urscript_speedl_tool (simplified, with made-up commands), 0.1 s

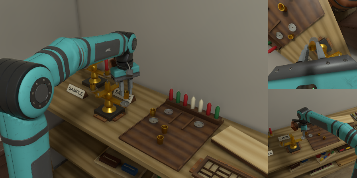R -43 628 1036, 1 100 0, -89 1 -46, 25. Camera 782, -1 51 86, 100 2 0

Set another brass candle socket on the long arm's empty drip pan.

speedl(in_tool([-0.004, -0.009, 0.015, 0.00, 0.00, 0.00]), a=5)
rq_move(254)
